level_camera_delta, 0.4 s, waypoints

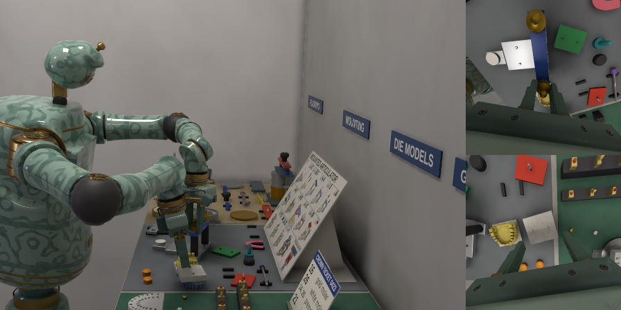R -108 495 1252, 19 98 5, 22 0 -98, 73. L -92 475 1424, 0 100 -1, 84 0 -54, 24. Base. Camera 1426, 1 19 98, 100 -3 0

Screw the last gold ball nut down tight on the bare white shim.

R500500500 L499502500500599499489 B500500500
